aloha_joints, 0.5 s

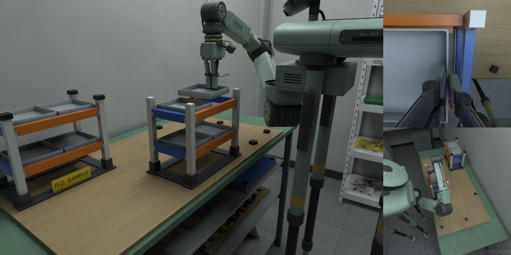R joints 55 118 -42 120 141 -109 88, 459 95 295, 0 0 -100, -1 -100 0, 2. Torso joints 613. Base. Camera -86 964 461, 57 -76 -31, -80 -59 -1
[0.952, 2.067, -0.738, 2.087, 2.468, -1.908, 1.528, 0.02, 0.613, 0.000, 0.000, 0.000]

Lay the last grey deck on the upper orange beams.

[1.002, 2.012, -0.706, 2.117, 2.465, -1.920, 1.523, 0.00, 0.613, 0.000, 0.000, 0.000]
